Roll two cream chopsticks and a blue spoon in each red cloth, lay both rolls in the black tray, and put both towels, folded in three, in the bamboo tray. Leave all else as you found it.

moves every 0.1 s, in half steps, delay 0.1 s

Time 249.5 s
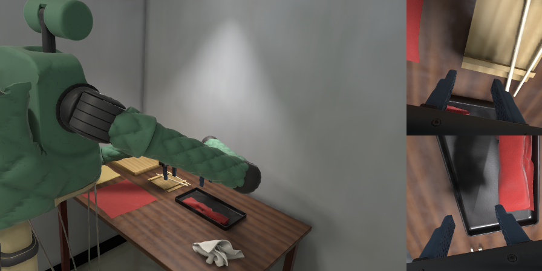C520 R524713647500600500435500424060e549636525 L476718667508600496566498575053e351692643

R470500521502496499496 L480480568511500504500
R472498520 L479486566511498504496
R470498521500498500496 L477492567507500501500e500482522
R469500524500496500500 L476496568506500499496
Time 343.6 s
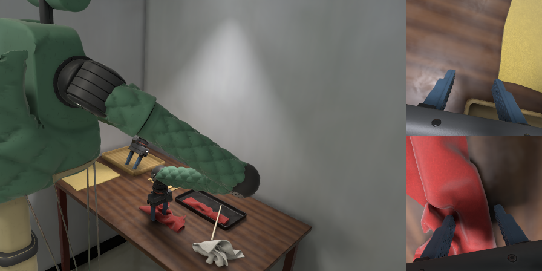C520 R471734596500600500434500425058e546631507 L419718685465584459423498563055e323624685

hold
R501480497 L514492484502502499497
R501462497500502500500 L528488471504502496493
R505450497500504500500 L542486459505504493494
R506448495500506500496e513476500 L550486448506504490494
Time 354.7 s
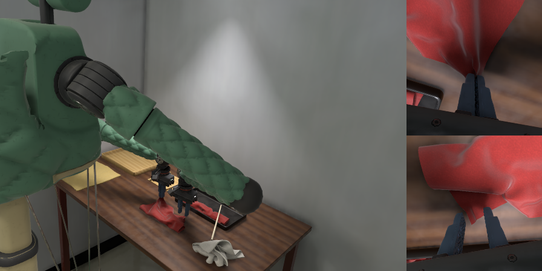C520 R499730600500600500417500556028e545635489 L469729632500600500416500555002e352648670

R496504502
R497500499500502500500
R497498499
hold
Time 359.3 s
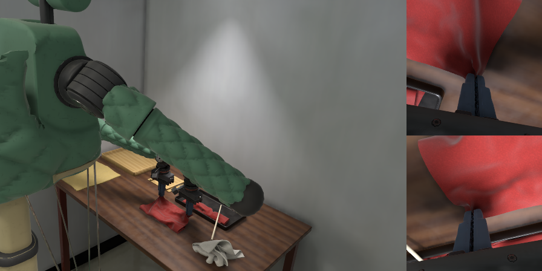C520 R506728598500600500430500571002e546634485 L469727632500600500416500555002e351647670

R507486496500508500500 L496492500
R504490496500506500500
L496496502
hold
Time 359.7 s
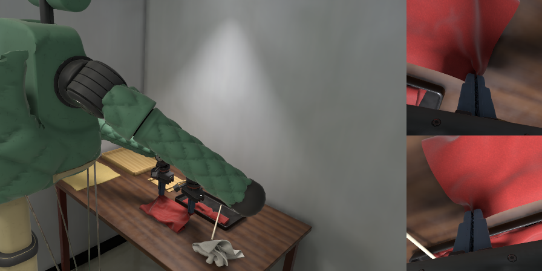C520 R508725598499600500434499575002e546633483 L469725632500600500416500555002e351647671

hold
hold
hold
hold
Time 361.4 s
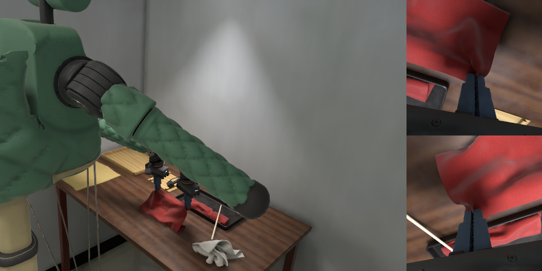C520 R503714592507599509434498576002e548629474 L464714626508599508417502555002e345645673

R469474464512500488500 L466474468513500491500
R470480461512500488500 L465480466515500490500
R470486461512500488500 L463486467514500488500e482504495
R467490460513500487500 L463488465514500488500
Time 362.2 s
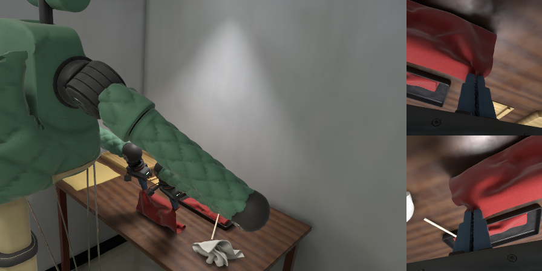C520 R489707576524593528434494575002e545630459 L450707610525593527417506556002e336649670

R470510461513500487500e485514474 L465508466514500488500
R468514462513500487500 L463516465515500490500
R468520462513500487500 L463520467516500488500
R471522463513500487500 L466524468514500488500
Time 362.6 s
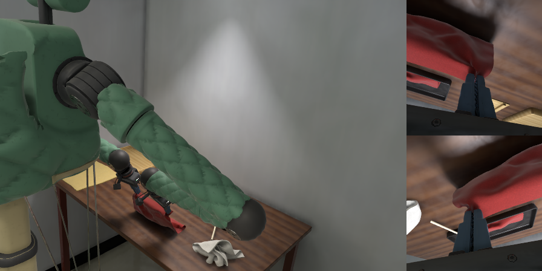C520 R483709568532587538433492574002e541633452 L444709603533587536418507556002e332653666

R472524467512500488500 L468526471513498491500e489518478
R473530469510502488500 L471530472513498491500e492518479
R476536469510502488500 L472534476513500489500e489518478
R477538471510500488500 L472540476513500489500e488522477
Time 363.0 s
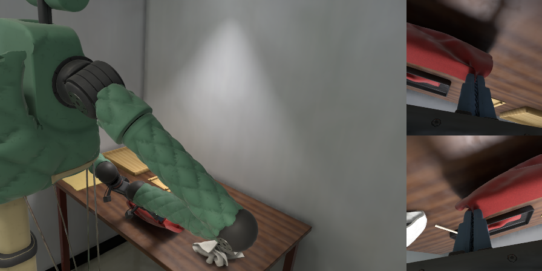C520 R476714562539580545433491573002e536638447 L438714596540580545418509557002e329658660

R479538475510500488500 L473540478512498492500e490520476
R480540474511500490500 L476540478512498492500e492520475
R482538478509500491500 L478540482510500493500e491518478
R486534480507502492500 L481536485508500494500e494516483
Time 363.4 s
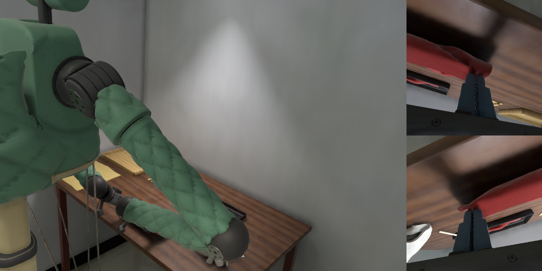C520 R472723556544573552432490573002e530643443 L433723590545573551419510557002e326662655

R488528486505502493500 L484528490506500495500e497512486
R493520490504500494500 L489518496505500497500e500506491
R495510494 L492510497504498498500
L494504501502498499500
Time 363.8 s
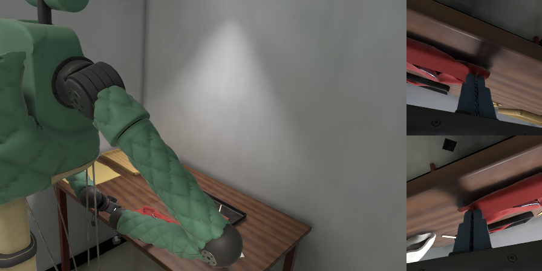C520 R469729553548568555432490572002e527647442 L430729588548569554420510559002e325665652

hold
L496498502
R501498497500500500510 L496498500
R500500496500500500506 L493500499
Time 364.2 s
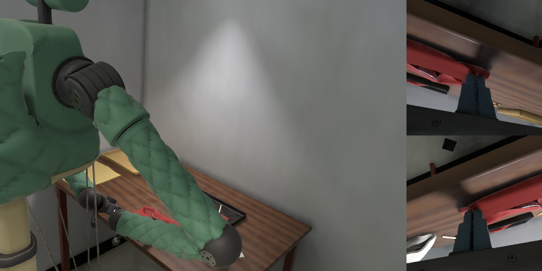C520 R469730553548568555431490572002e527647442 L430730587549568555419511558002e325665651

R496500493499502498509 L492500497
R492500493 L494500496
R490500494500500500510 L494500496
R492500493 L493500495
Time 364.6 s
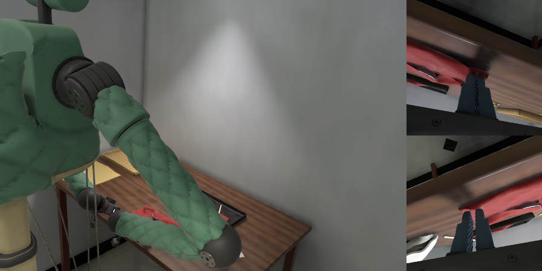C520 R469730552548568555432490573011e526647442 L429730587548568555419510558002e325666651

R495500494 L493500495
hold
R497498499
hold
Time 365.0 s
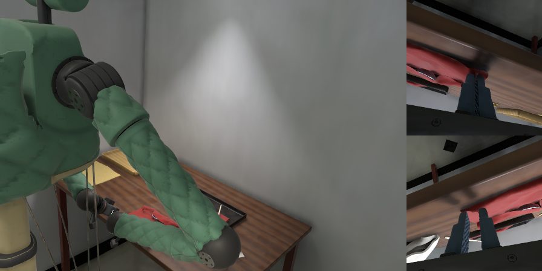C520 R468731551548568555432490572016e526647441 L428731586548568555419510558002e324666650

hold
hold
R489482487500500500503
R484466477499500498505e507488492
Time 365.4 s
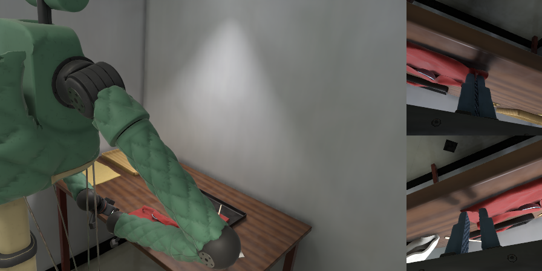C520 R468731551548568555432490572016e526647441 L429731586548568555419510558002e324666650

R496454482490494503500
R515446495480490505503
R534448501475488508500
R543454506475488508500
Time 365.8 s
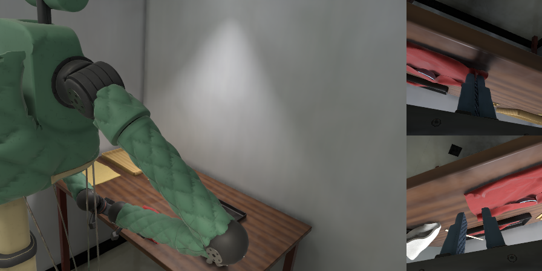C520 R469720548543575550428495570024e530641439 L428731586548568555419510558002e324666650

R549464509475486508500e547438510
R551474513477484507503e546438513
R556480519479486508500e540442514
R562482525479486508500e539444516 L497498499
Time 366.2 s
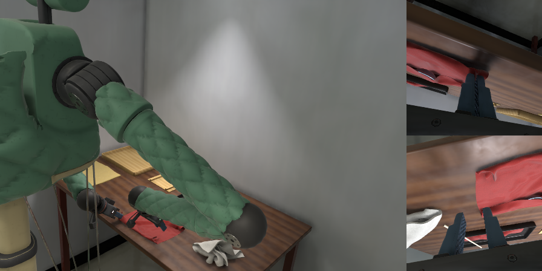C520 R481714550533585540421502561027e540628440 L429731586548568555419510558002e324666650

R568486529479484508500
R570488534479484508500
R572488538479486508500
R575490539479486508504
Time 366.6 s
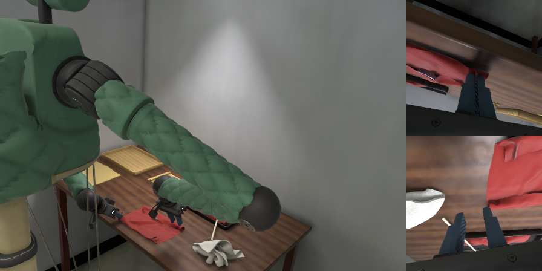C520 R496711557524593529414506551027e547616443 L429731586548568555419510558002e324666650

R570492539482484509500e528464533
R567494536484484508500e525468537
R564500535489486505500e518478531
R564508535496486504500
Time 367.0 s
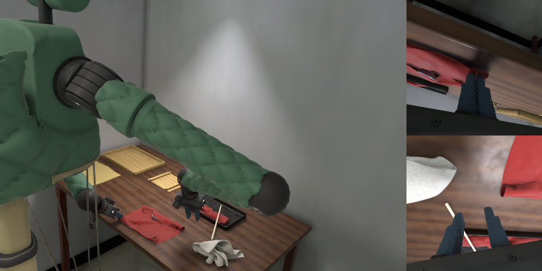C520 R512711565515597519409506540031e553609449 L429731586548568555419510558002e324666650

R563516538498484505500
R562522539499484507500
R555524535498486505500
R552522532500488504500
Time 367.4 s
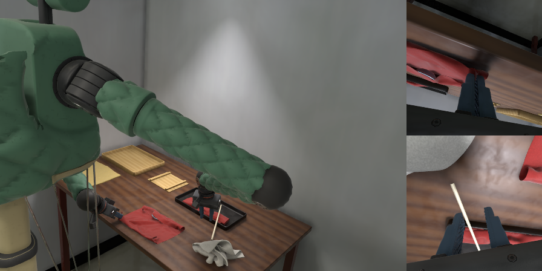C520 R527715573508598519404502529031e555606454 L429731586548568555419510558002e324666650

R539520525499490503500
R526514516499494503500e506500526
R511504508
hold
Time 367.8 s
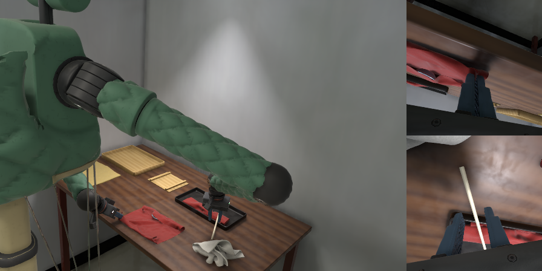C520 R535720578504598518403500523031e556607459 L429731586548568555419510558002e324666650

hold
hold
R498504501
R499510503500498500497
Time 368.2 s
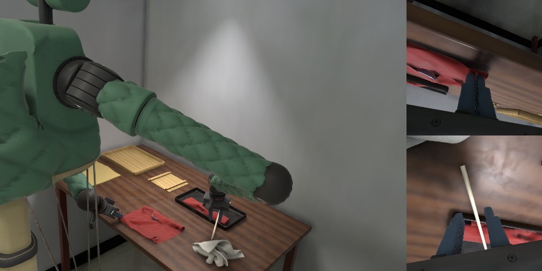C520 R535720578504598519403500523031e557606459 L429731586548568555419510558002e324666650

R498516505
R500520504502500499500
R500520504
R500520504502498499500
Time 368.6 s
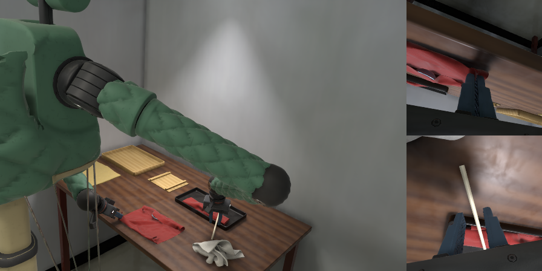C520 R536724579504598519403500522028e556608460 L429731586548568555419510558002e324666650

R498522505
R498520505500500500497
R498520505
R499516503
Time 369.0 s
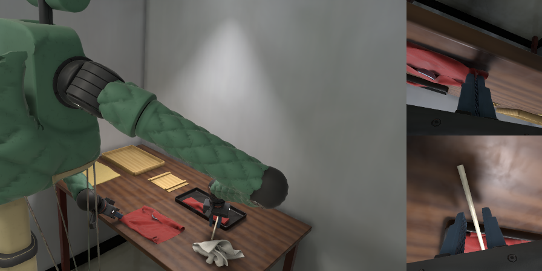C520 R536730580504598520402499522025e555611463 L429731586548568555419510558002e324666650

R499512503
R499506503
R498502501
hold
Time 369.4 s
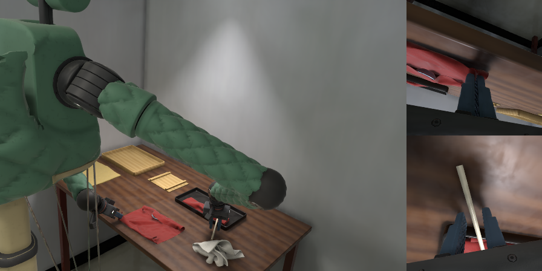C520 R536733581504598519402499522025e555613464 L429731586548568555419510558002e324666650

hold
hold
hold
R497496499501500497495
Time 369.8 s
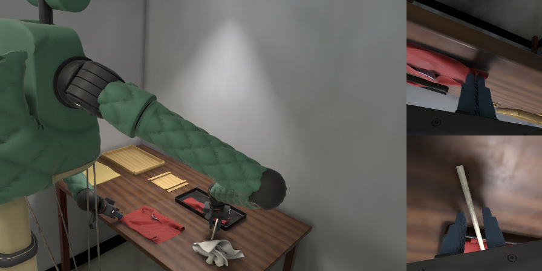C520 R536733581504598520402499522025e555613464 L429731586548568555419510558002e324666650

hold
R497498499500500500500
R496498502500500500495
R496496502
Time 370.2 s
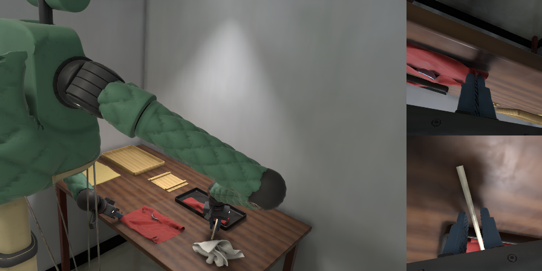C520 R536733581504598520402500522015e555614464 L429731586548568555419510558002e324666650

R497496499500500500495
hold
R497496499500500500497
hold
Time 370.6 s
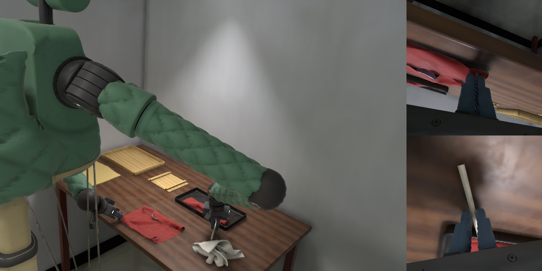C520 R536733581504598520402500522007e555614464 L429731586548568555419510558002e324666650

R498498501500500500497
hold
R497496499
R497496499500500500505
hold
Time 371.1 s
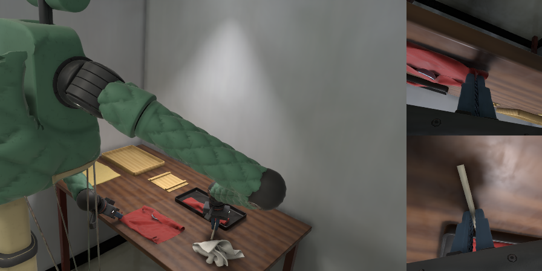C520 R536733581504598520402500522006e555614464 L429731586548568555419510558002e324666650

hold
hold
hold
hold
R495478498
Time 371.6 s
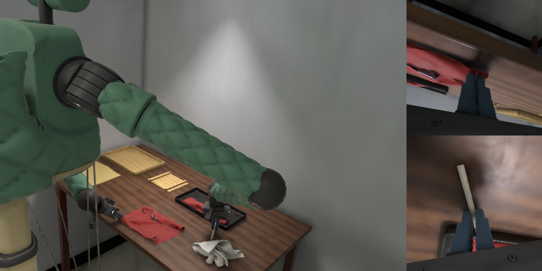C520 R536733581504598520402500522006e555614464 L429731586548568555419510558002e324666650

R494458496e508480498
R488450495499496498500
R484452495497492499500
R473460495495484498500
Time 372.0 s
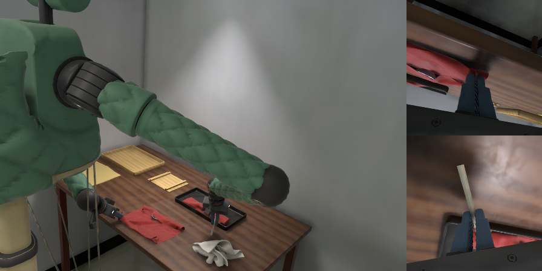C520 R534725580504598520402500520006e556610462 L429731586548568555419510558002e324666650

R465472497495474498500
R454482498492470497500
R445484498492470497500
R440484501492472497500
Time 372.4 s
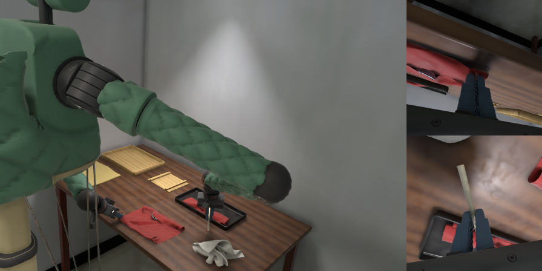C520 R527719579503599516400502501006e557607463 L429731586548568555419510558002e324666650

R436486502492472497500
R432490502492470497500e504504545
R434492501492470497500
R436494502492470497500
